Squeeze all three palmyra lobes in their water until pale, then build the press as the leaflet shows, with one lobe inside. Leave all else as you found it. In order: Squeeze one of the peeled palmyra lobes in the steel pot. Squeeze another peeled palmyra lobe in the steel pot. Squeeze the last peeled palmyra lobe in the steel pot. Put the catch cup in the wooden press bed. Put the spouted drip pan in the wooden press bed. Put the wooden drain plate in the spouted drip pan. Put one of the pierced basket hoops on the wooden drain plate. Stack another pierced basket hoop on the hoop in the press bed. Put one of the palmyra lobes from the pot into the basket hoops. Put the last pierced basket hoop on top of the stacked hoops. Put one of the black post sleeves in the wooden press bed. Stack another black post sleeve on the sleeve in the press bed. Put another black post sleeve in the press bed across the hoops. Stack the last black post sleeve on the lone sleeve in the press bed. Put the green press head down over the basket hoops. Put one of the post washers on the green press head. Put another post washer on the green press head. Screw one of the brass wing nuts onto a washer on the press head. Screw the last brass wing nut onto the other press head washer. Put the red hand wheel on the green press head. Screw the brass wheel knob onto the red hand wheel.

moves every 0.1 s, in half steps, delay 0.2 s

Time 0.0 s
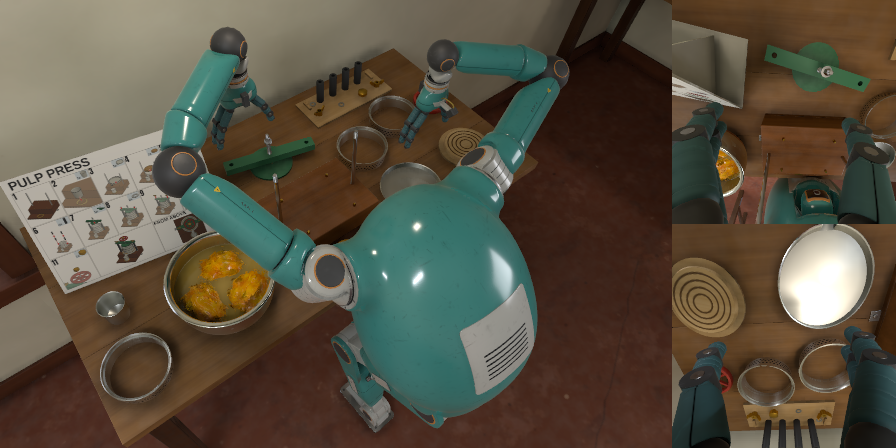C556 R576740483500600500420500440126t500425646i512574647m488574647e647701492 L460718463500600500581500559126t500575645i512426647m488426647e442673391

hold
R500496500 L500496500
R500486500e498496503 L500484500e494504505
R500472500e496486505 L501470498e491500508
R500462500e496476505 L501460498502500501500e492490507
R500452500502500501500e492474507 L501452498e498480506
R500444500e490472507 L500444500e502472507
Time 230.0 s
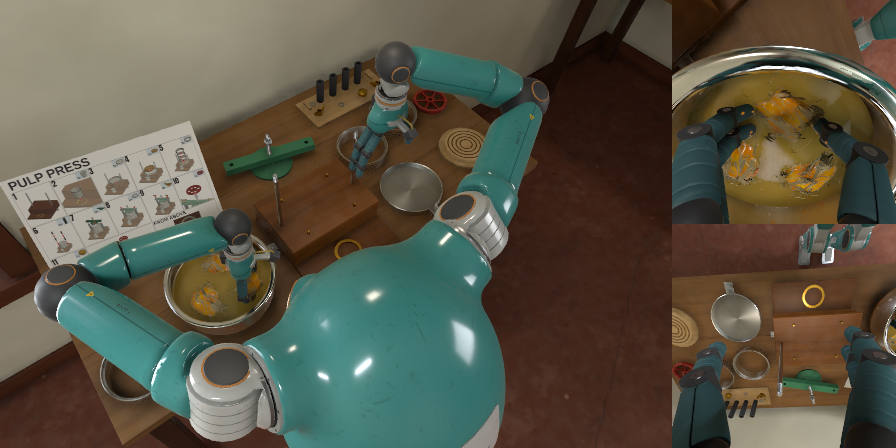C556 R539701427500600499419500441126t500425646i512574647m488574647e608670435 L464756378500600499501499400061t500539646i512461647m488461646e404682336

L499554496i500502500
L501544496t500498500
L501504496
L498502502500500500500m500501500
Li500504502
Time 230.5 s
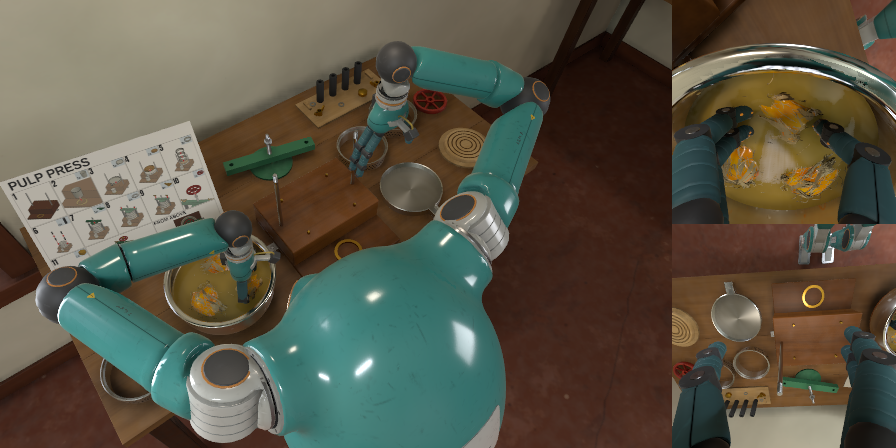C556 R539701426500600500419500441126t500425646i512574647m488574647e608670435 L464757378500600500501500400061t500539645i512461646m488460646e404683336

Li500502501
L500512500
Lt500498501i500501501
hold
L500508500i500500501
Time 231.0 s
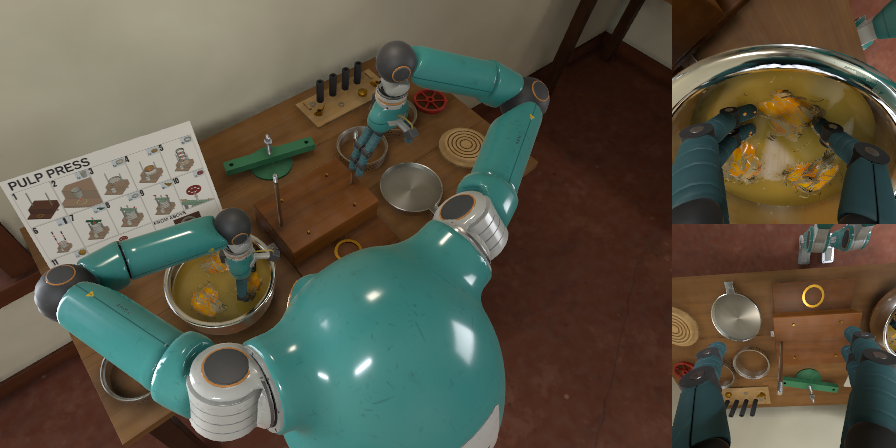C556 R539700426500600500419500441126t500425646i512574647m488574647e608670435 L464757379499600501501501400061t500540645i512463647m488461646e404683336

L500492498
L500476500
L500468500i500499500
L500468500t500501499
L500480500t500502499i500498499
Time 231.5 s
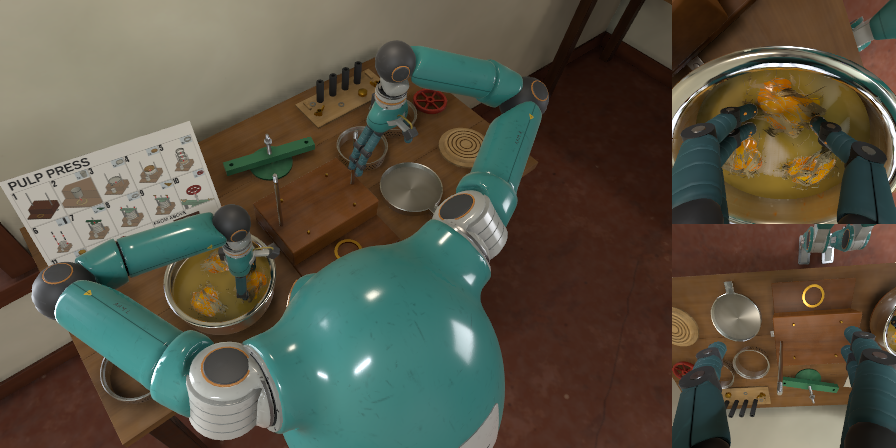C556 R539700427500600500419500441126t500425646i512574647m488574647e608670435 L464753379499600501501501400059t500538646i512463648m488461646e404680336

L500494500
hold
Lt500501500
hold
hold
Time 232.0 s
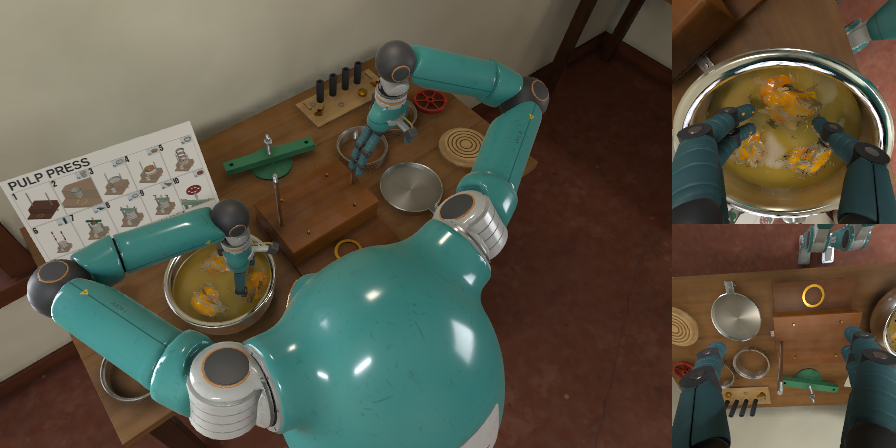C556 R539700427500600500419500441126t500425646i512574647m488574647e608670435 L464750379499600501501501400062t500540645i512461647m488461646e403679336

hold
hold
L502502498
hold
L500502500
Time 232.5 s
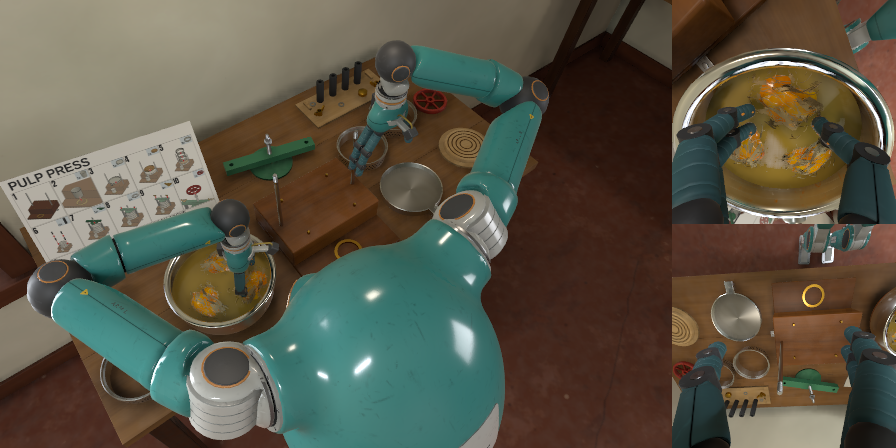C556 R539700427500600500419500441126t500425646i512574647m488574647e608670435 L464750379499600501501501400062t500540645i512461647m488461646e403679336

R500500500
hold
hold
hold
hold
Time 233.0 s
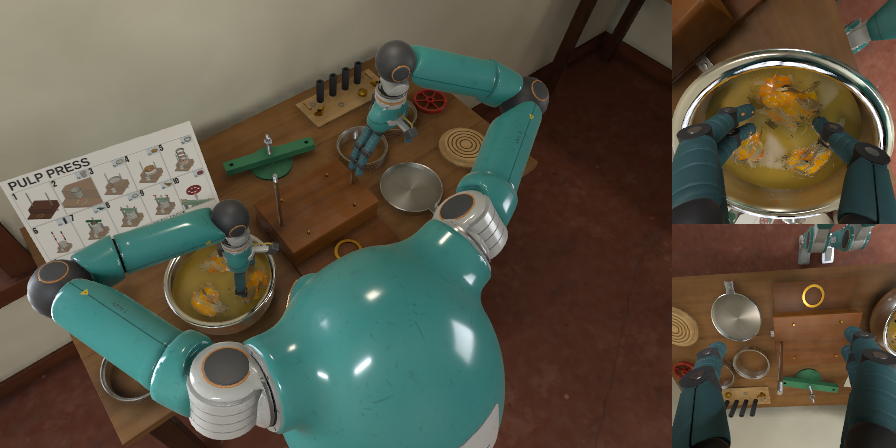C556 R539700426500600500419500441126t500425646i512574647m488574647e608670435 L464750379499600501501501400062t500540645i512461647m488461646e403679336

hold
hold
L504518497
L507536495498500498500
L507546495
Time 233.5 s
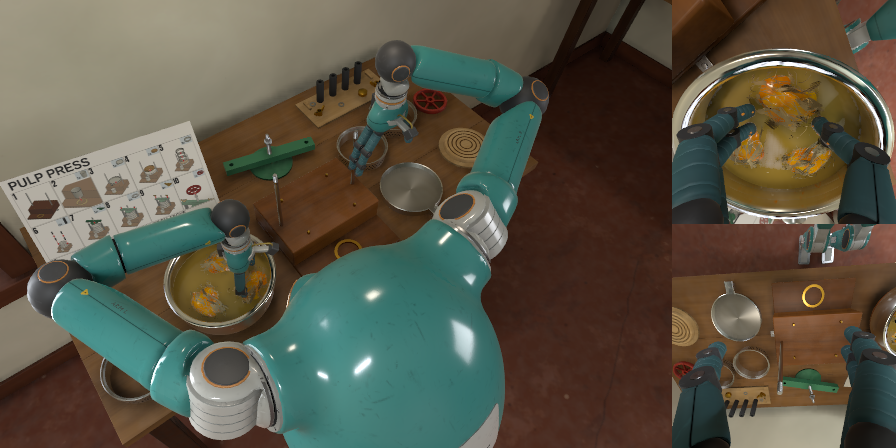C556 R539700426500600500419500441126t500425646i512574647m488574647e608670435 L464752378499600501501501400062t500540645i512461647m488461646e404680336

L504542499
L500540500
L500544498
L499540496t500498501i500502501
hold
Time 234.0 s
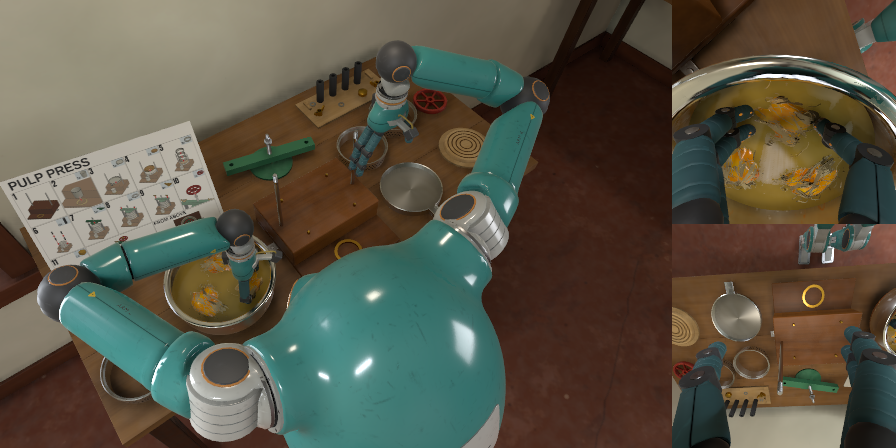C556 R539700426500600500419500441126t500425646i512574647m488574647e608670435 L465759378500600501501501400066t500543644i512459645m488460646e405684336

Lt500496502i500503502
Lt500495502m500501501
Li500504503
L499534494t500494502m500502501
L499536496t500494502i500505503
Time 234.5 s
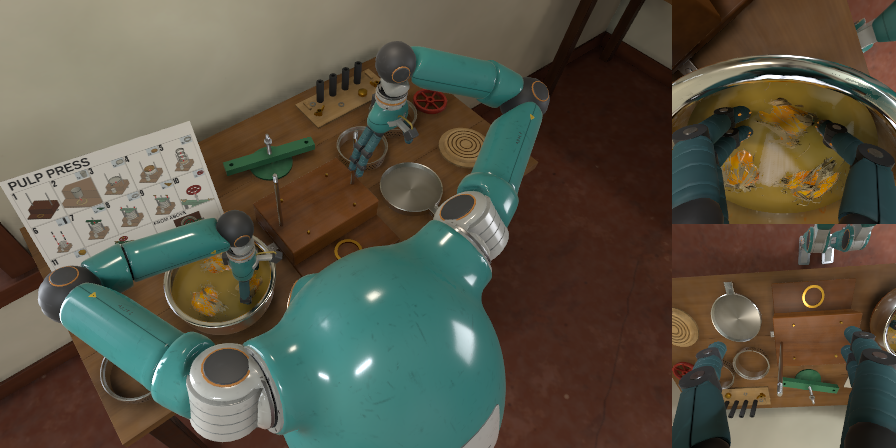C556 R539700426500600500419500441126t500425646i512574647m488574647e608670435 L465759378500600501501501400067t500543645i512459645m488460646e404685336

Lt500493502
L499504494i500506502
L499474494t500492501
L500498498i500507501m500503500
L498536500m500501500
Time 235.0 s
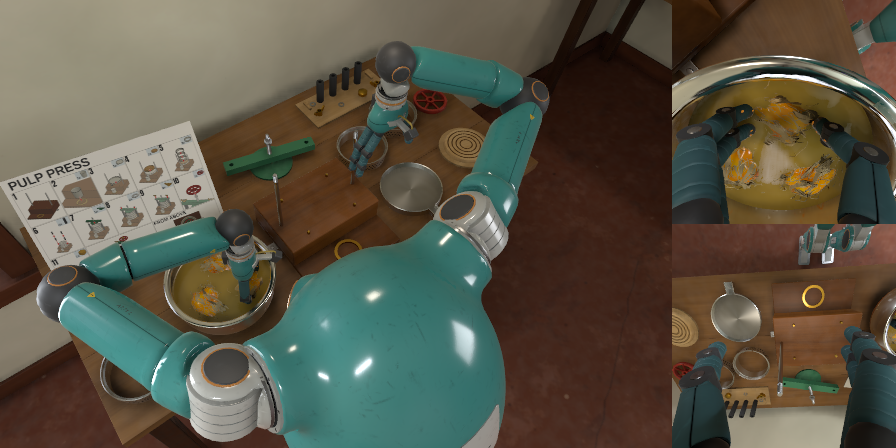C556 R539701426500600500419500441126t500425646i512574647m488574647e608670435 L465756378501600500501500400062t500539647i512459648m488461647e404683336

L500552498t500498499i500503499m500499499
L499548496t500498500m500499500
L499512496m500499500
L499476496t500497501
L500498498
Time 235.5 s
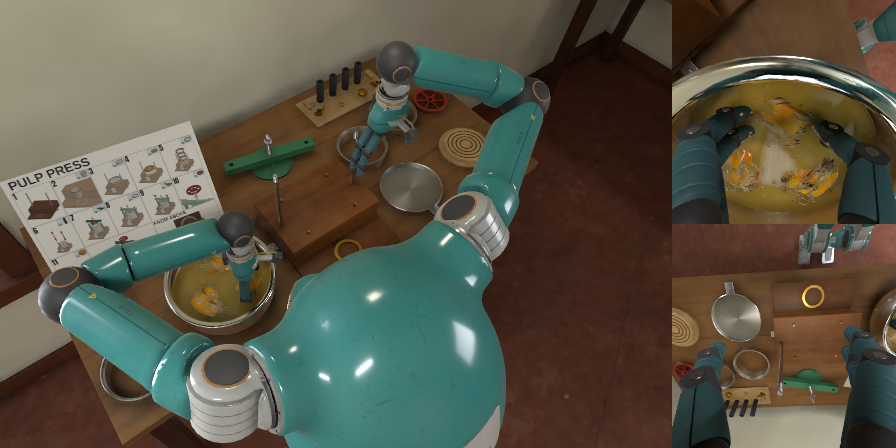C556 R539700426500600500419500441126t500425646i512574647m488574647e608670435 L465758378500600500501500400061t500539645i512460646m488461646e404684336

L498536498t500499500e504514501
L500552498t500501500i500501500
L499548496t500501500i500501500
L499512496
L499476494t500500501m500501500
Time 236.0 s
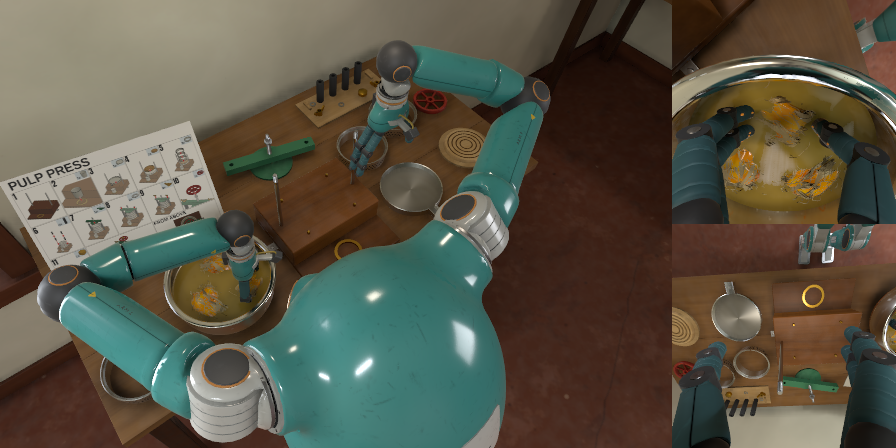C556 R539700426500600500419500441126t500425646i512574647m488574647e608669435 L465759379500600501501501400062t500540645i512461645m488460646e405684336

L499496496i500502502
L500534498m500501500
L500550498i500500501
L499546496
L499510496
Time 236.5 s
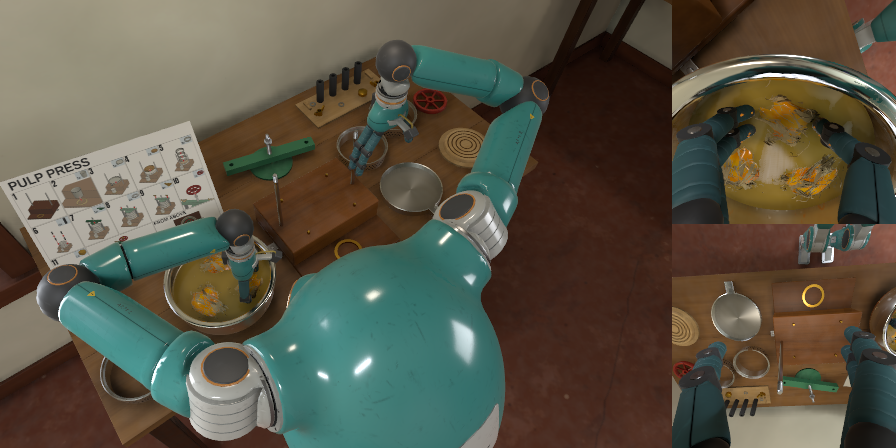C556 R539700426500600500419500441126t500425646i512574647m488574647e608669435 L465758378500600501501501400064t500541645i512460646m488460646e404684336

L501474494
L500496498
L500534500
L500550498
L499546496i500502500
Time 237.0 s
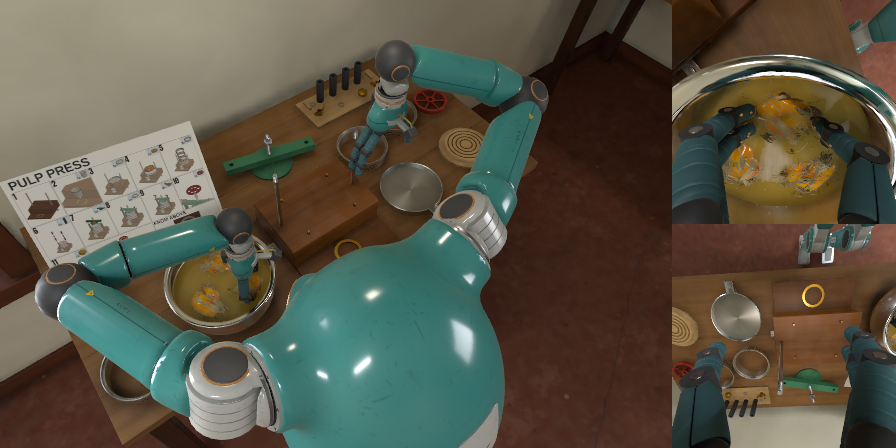C556 R539700426500600500419500441126t500425646i512574647m488574647e608669435 L465758378500600500501500400063t500541645i512460647m488461646e404684336

L499510496
L501474496
L502496498t500497502m500501501
L500534498t500498501i500503501
L500550498t500499500i500501500
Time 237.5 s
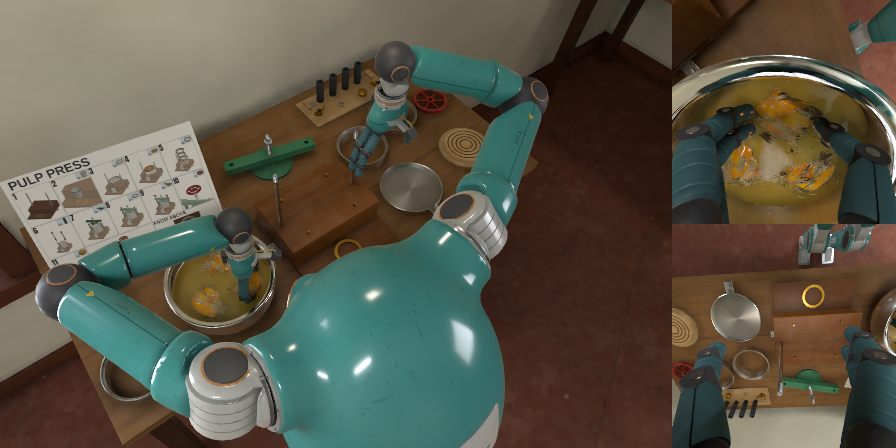C556 R539700427500600500419500441126t500425646i512574647m488574647e608670435 L465757378500600500501500400062t500540646i512461647m488461646e404684336

L499546496
L499510496m500501500
L501474494i500504501e498476500
L502496498
L500534500i500504501
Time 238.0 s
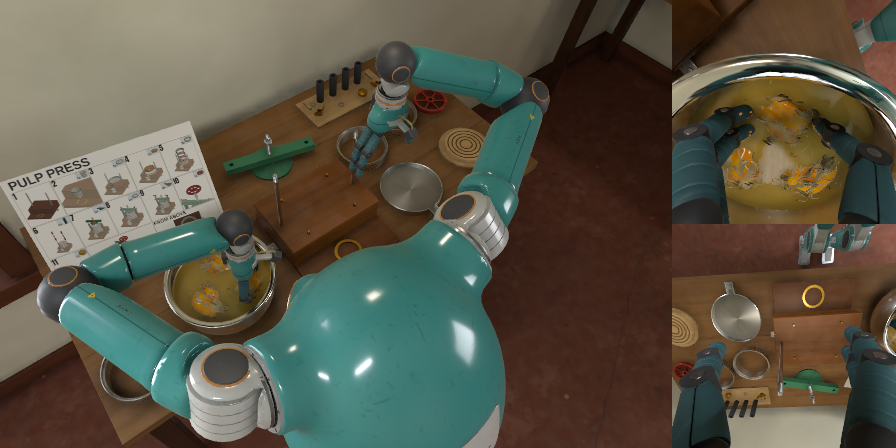C556 R539701427501600499419500441126t500425646i512574647m488574647e608670435 L465756378500600499501499400063t500540645i512459646m488460647e404683336

L500550498i500501501
L501546496i500502501
L501510496i500503501
L501474494t500497502i500504501
L501496496i500505501m500502500
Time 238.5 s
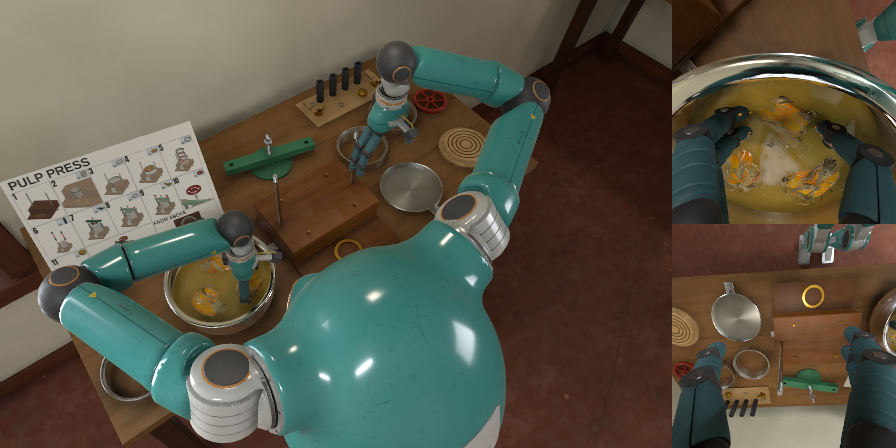C556 R539700426500600500419500441126t500425646i512574647m488574647e608670435 L465758378500600500501500400065t500541645i512459646m488460647e405684336

L500534500m500501500
L500550498i500502500
L501546496t500499500
L501510496
L501474496
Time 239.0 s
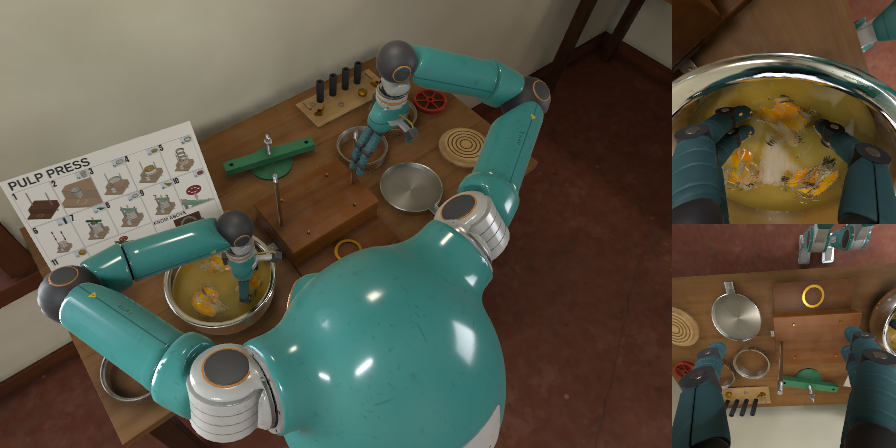C556 R539700426500600500419500441126t500425646i512574647m488574647e608669434 L465759378500600501501501400066t500542645i512459646m488460646e405684336

L502496498i500505501
L500534500i500504501
L500550498i500501500
L501546496
L501510494
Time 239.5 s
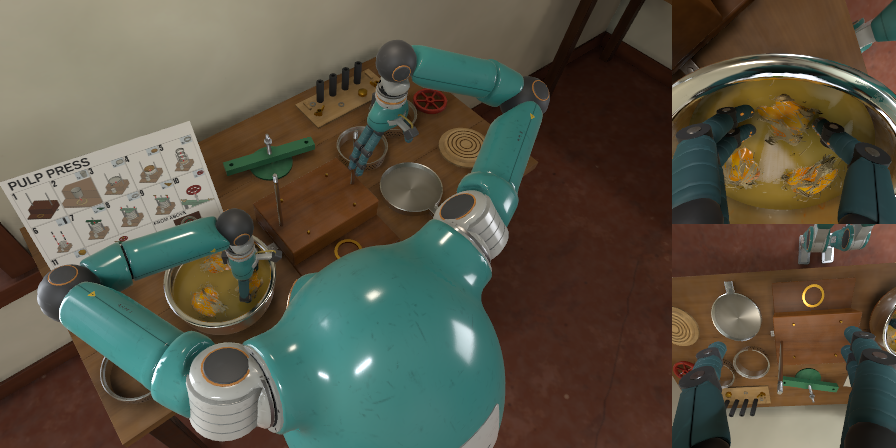C556 R539700426500600500419500441126t500425646i512574647m488574647e608669434 L465758379500600501501501400064t500541645i512459646m488461647e405684336

L501474494
L502496498t500499502i500505501
L500534500i500504501
L500550498i500501501
L501546496
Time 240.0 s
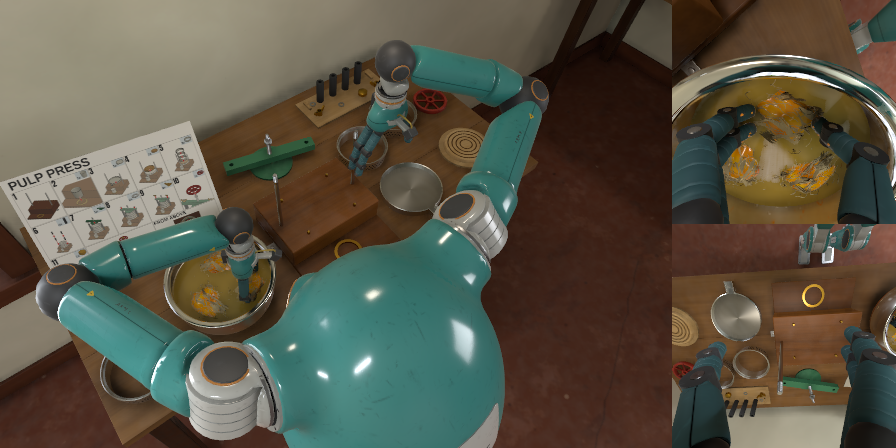C556 R539700426500600500419500441126t500425646i512574647m488574647e608669435 L465758378500600500501500400062t500540646i512460646m488461647e404684336

L501510494t500499501i500503501
L501474494i500504501
L500498498i500505501e498492502
L500536500
L500550498i500502500
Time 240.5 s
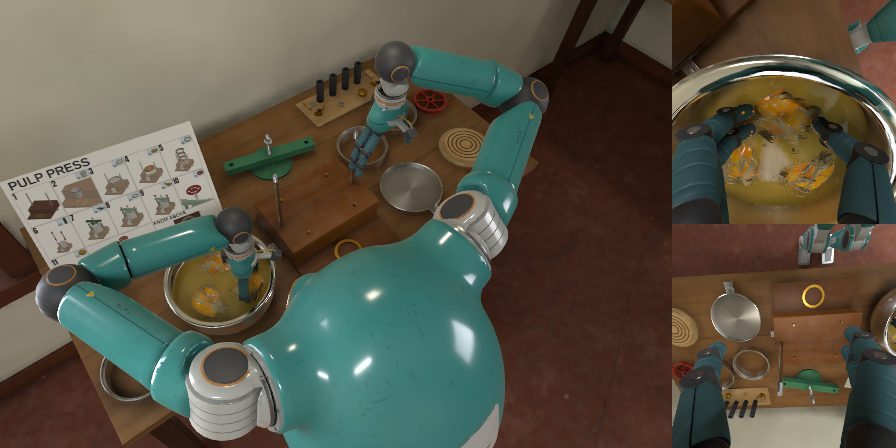C556 R539700427500600500419500441126t500425646i512574647m488574647e608670435 L465757378500600500501500400062t500540646i512461647m488461647e404683336

L501546496
L501510494
L501474494t500498501
L502496498i500505501
L500536500
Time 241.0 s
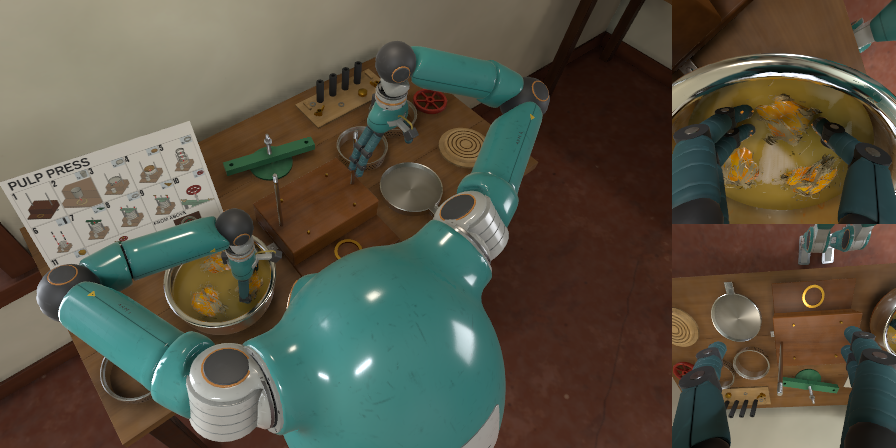C556 R539701427500600499419500441126t500425646i512574647m488574647e608670435 L465756378500600499501499400062t500540646i512460646m488461647e404683336

L500550498i500501500
L501546494
L501510494
L501474494i500504501
L502496498i500505501
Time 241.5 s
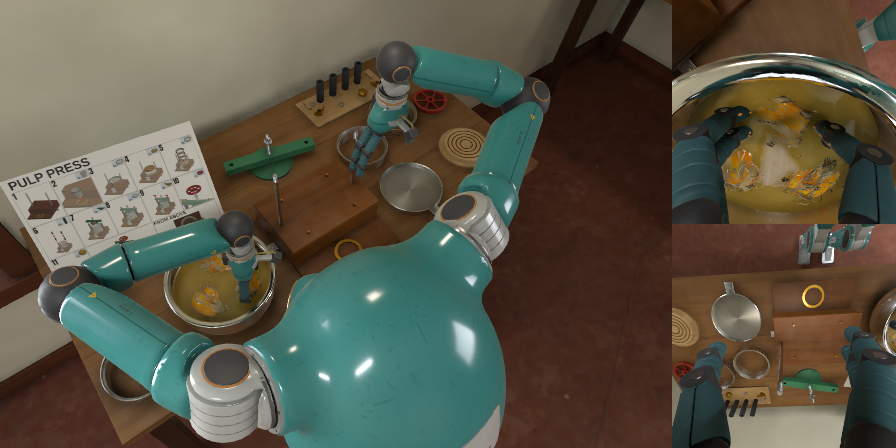C556 R539700426500600500419500441126t500425646i512574647m488574647e608670435 L465758378500600500501500400064t500540645i512459646m488460646e404684336

L500534500i500504501
L500550498i500501500
L501546496t500500501
L501510494i500503501
L501468494
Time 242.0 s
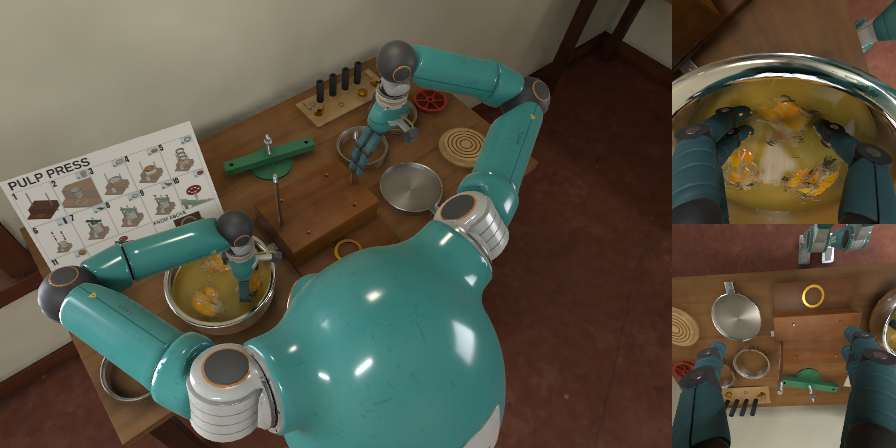C556 R539700426500600500419500441126t500425646i512574647m488574647e608669435 L465759379500600501501501400064t500541645i512459645m488460646e405685336

L502456498i500505501
L500456500i500503501
L502472500i500501500
Lt500500499i500499500
L500500500
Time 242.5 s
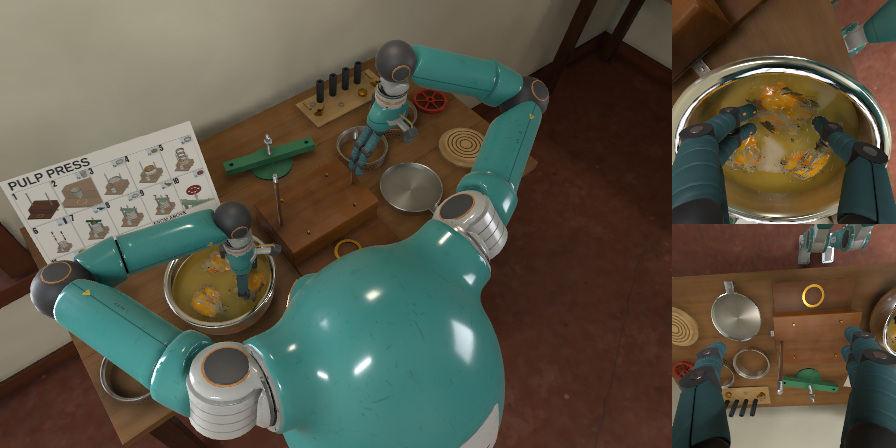C556 R539700426500600500419500441126t500425646i512574647m488574647e608669435 L465750378500600500501500400061t500540646i512463647m488461647e404680336

hold
Li500499500
L498518500
L496536501e502514500
L496544499
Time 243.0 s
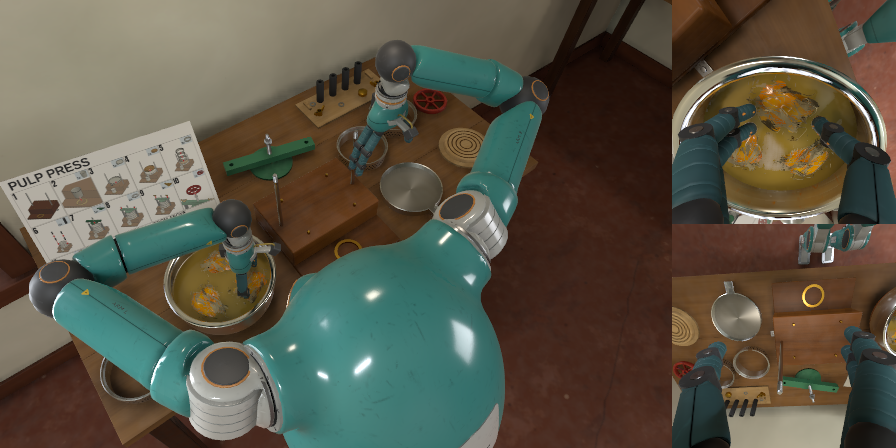C556 R539700426500600500419500441126t500425646i512574647m488574647e608669435 L465751378500600500501500400062t500540645i512462647m488461647e404680336

L496542501
L498540500
L500540498i500501500
L501538496t500499501
hold
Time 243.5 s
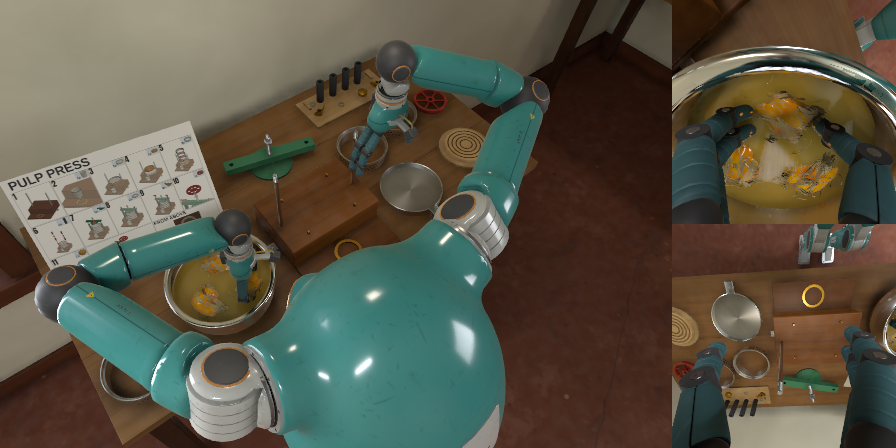C556 R539700426500600500419500441126t500425646i512574647m488574647e608669435 L464758378500600501501501400064t500541644i512459646m488461647e404684336

Lt500498502i500503501
L501532496i500504501
Lt500497502
L501536494t500496502i500505502
hold
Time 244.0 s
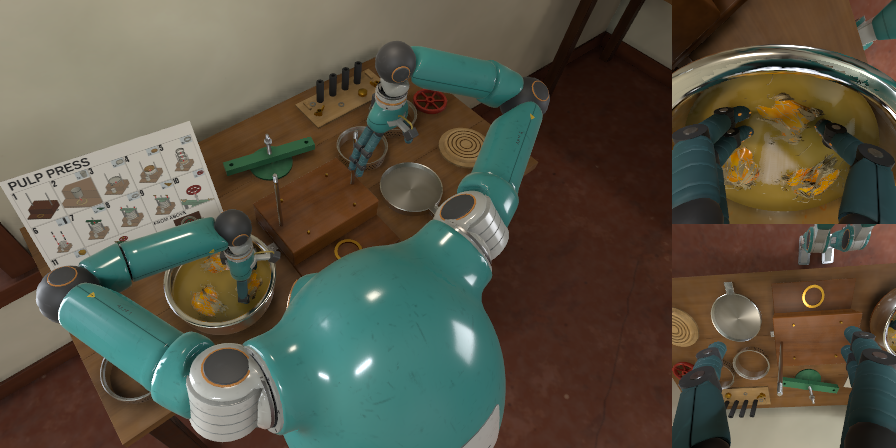C556 R539700426500600500419500441126t500425646i512574647m488574647e608670435 L464759379500600500501500400065t500542645i512459645m488461646e404684336

L501506494t500495502
L501474496i500506502
L502498498t500496502i500507502
L500538500
L500552498t500501500i500501500
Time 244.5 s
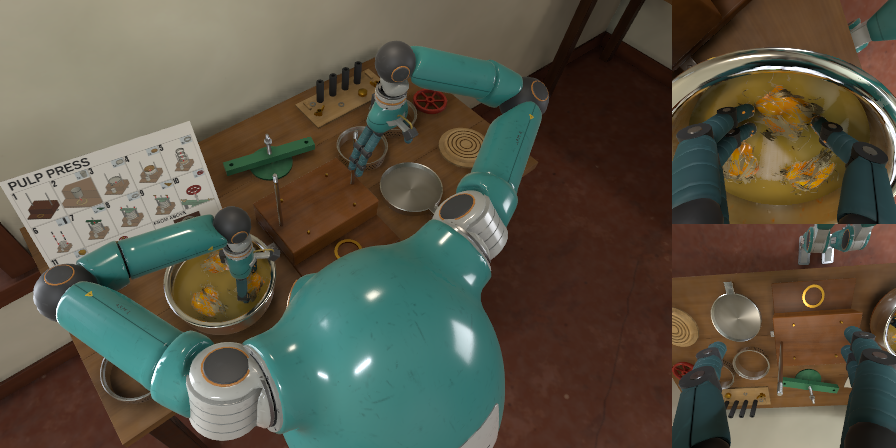C556 R539700427500600500419500441126t500425646i512574647m488574647e608670435 L464756378500600500501500400060t500538646i512462647m488461647e404683336

L501548494
L501514494i500503500
L503476493t500500501
L502498498
L500538500t500501500i500503500
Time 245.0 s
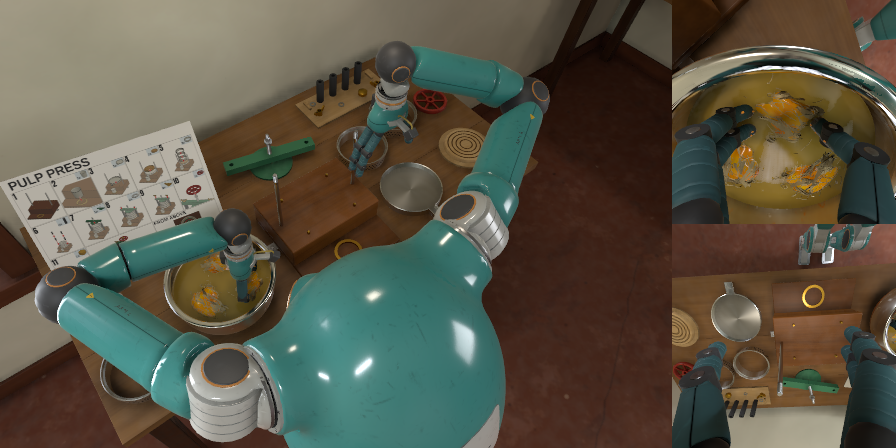C556 R539701427501600499419500441126t500425646i512574647m488574647e608670435 L464756378500600499501499400061t500539646i512460647m488461647e404683336

L500552498i500501500
L501548496
L501512494
L503474493
L501496496
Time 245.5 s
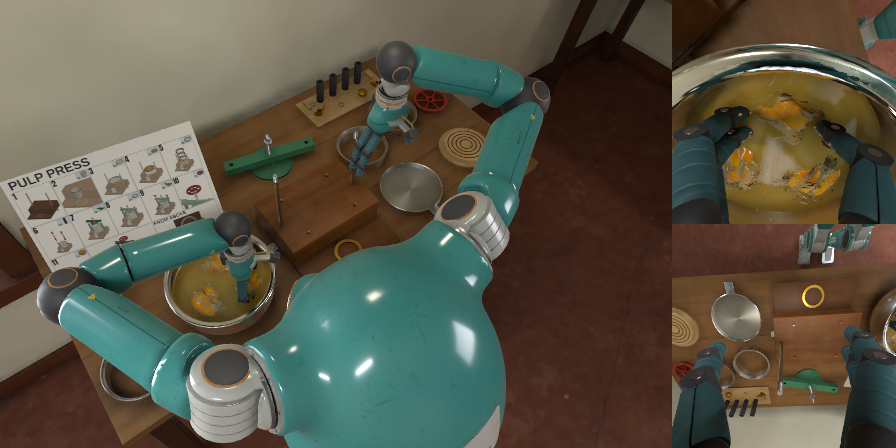C556 R539700426500600500419500441126t500425646i512574647m488574647e608670435 L464758378500600500501500400063t500540644i512459646m488461647e404684336

L500536500i500503501
L500550498i500501500
L501546496
L501512496
L503474495i500504501e496478503
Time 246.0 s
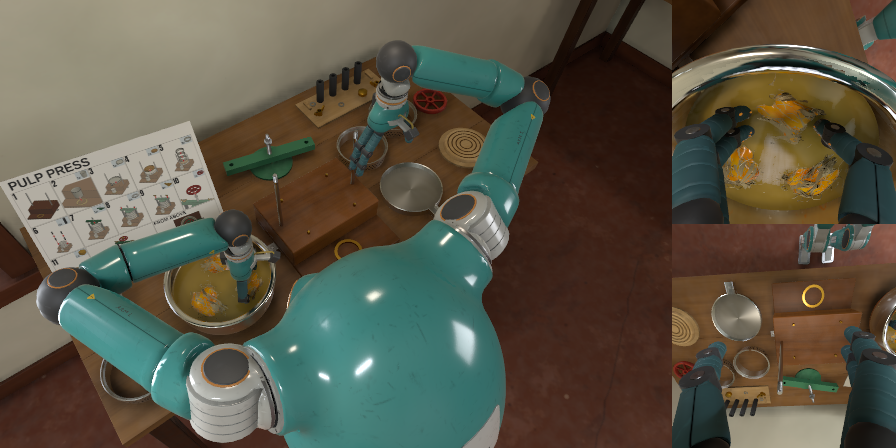C556 R539700426500600500419500441126t500425646i512574647m488574647e608669435 L464759379500600501501501400065t500541644i512458646m488461647e404685336

L501496496t500499502i500505501e500490502
L500536498i500503501
L500550498i500501500
L501546496
L501512496
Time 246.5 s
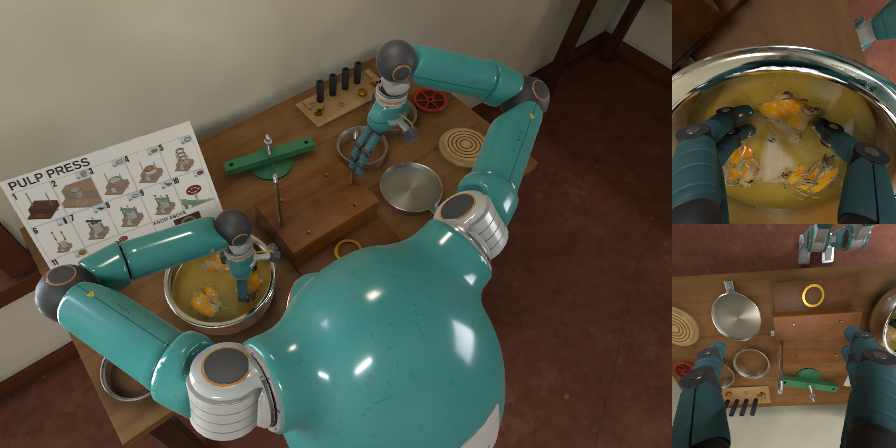C556 R539700426500600500419500441126t500425646i512574647m488574647e608669435 L464759378500600501501501400064t500540645i512459646m488461647e404684336

L503474495i500505501
L502496498i500505502
L500536500
L500550498i500501501
L501546496i500502500
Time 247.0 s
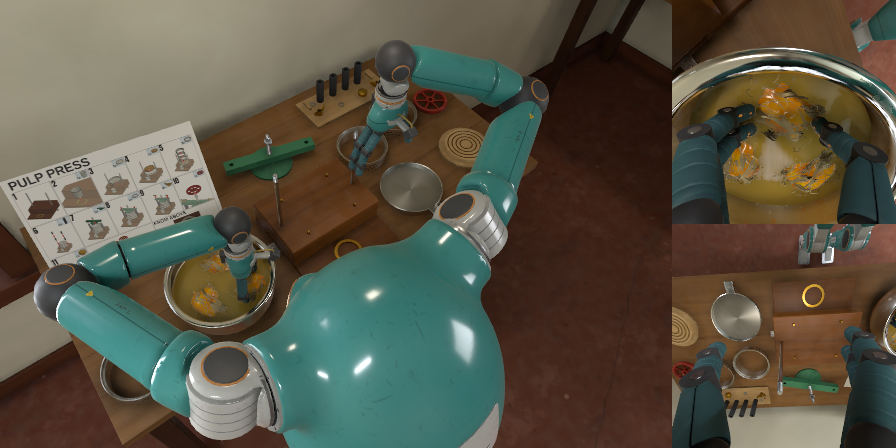C556 R539700426500600500419500441126t500425646i512574647m488574647e608669435 L464758378500600500501500400062t500540646i512460647m488461647e404684336

L503512495i500504500
L503474493t500500501
L501498496i500505501
L500536500
L500550498i500501500
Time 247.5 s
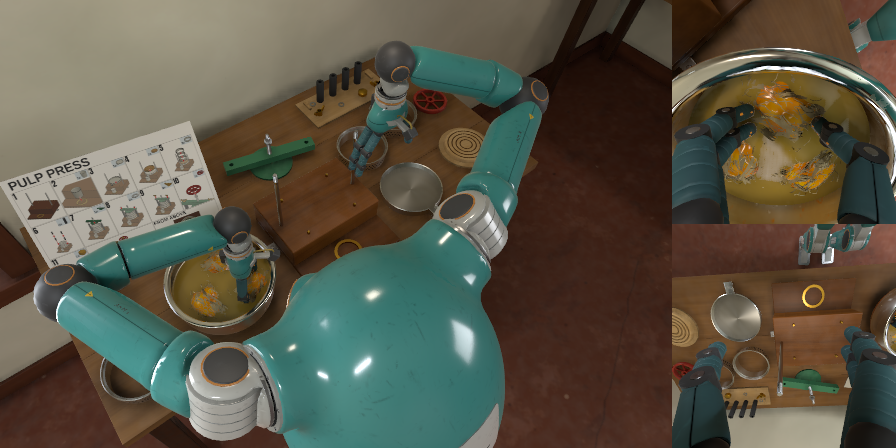C556 R539700427500600500419500441126t500425646i512574647m488574647e608670435 L464757378500600500501500400062t500540646i512461646m488461647e404683336

L501546496
L503510495
L503474495i500505502
L502496498t500499502
L500536500i500504501
